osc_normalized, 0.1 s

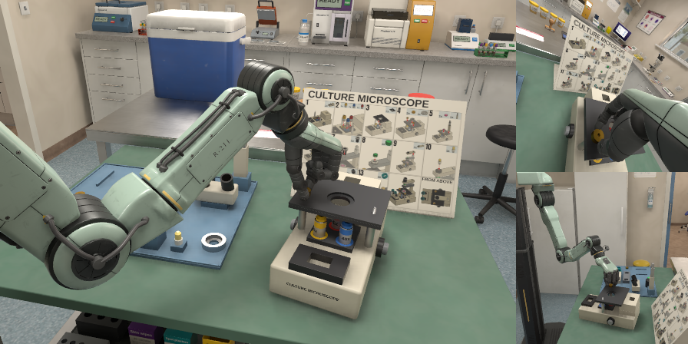R 478 -482 168, 1 -2 -100, 58 -81 2, 3, tips 7 41 147, 29 71 149, 8 54 85, -14 50 76. Camera -233 -367 561, 89 -2 -45, -1 -100 3

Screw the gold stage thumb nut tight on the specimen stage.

[0.001, 0.001, 0.000, 0.000, 0.000, 0.000, 1.00, 0.007, -0.003, -0.001, -0.010, -0.002, 0.000, 0.000, 0.000, 0.000, 0.000, 0.000, 0.000]
